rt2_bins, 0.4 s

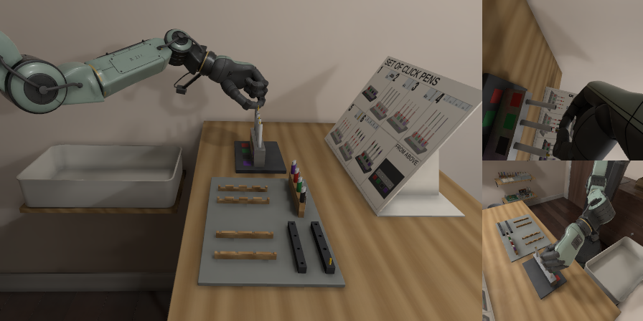R 787 269 961, 52 -64 -57, 79 61 4, 0, tips 22 46 128, 25 63 131, 8 52 84, -14 49 74. Camera 544 -578 1225, 20 88 -43, 98 -21 3

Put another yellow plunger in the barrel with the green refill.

0 128 128 120 126 128 128 255 128 128 128 128 128 128 128 128 128 128 128 128
